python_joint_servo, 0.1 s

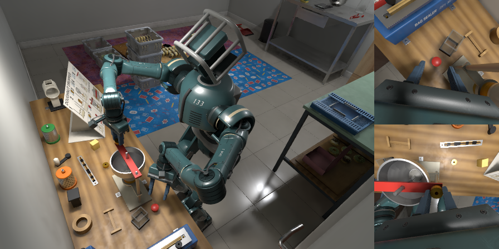R joints 104 22 -90 94 -77 94 57, 442 -47 1037, 0 0 -100, 27 -96 0, 29. L joints 98 35 -119 132 -123 90 140, 377 180 876, 40 31 -86, 61 -79 0, 56. Torso joints 372. Base. Camera 630 653 1790, -45 -58 -68, -83 55 8
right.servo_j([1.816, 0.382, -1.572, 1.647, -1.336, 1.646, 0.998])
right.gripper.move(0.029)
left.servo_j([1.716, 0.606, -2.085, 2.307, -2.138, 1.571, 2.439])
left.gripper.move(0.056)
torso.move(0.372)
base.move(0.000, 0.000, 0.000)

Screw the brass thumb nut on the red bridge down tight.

right.servo_j([1.840, 0.378, -1.605, 1.644, -1.319, 1.622, 1.499])
right.gripper.move(0.000)
left.servo_j([1.716, 0.606, -2.085, 2.306, -2.138, 1.570, 2.437])
